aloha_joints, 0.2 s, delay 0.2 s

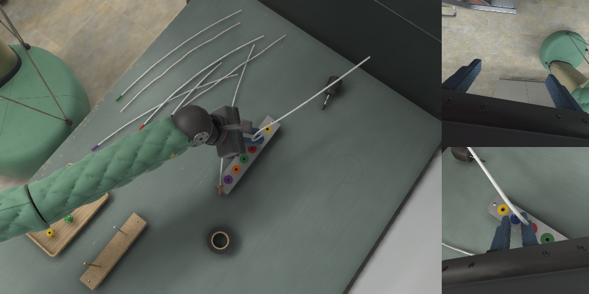R joints 86 1 -91 76 65 -46 30, 871 381 46, 42 57 -70, 81 -59 0, 18. L joints 118 5 62 133 53 88 35, 153 641 321, 0 0 -100, 0 -100 0, 110. Torso joints 517. Camera 1042 65 1135, -19 21 -96, 71 71 2
[2.062, 0.095, 1.077, 2.328, 0.930, 1.529, 0.610, 1.00, 1.496, 0.015, -1.595, 1.322, 1.133, -0.802, 0.525, 0.16, 0.517]

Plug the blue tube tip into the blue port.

[2.063, 0.095, 1.075, 2.326, 0.927, 1.531, 0.611, 1.00, 1.512, 0.053, -1.608, 1.388, 1.122, -0.806, 0.566, 0.16, 0.515]
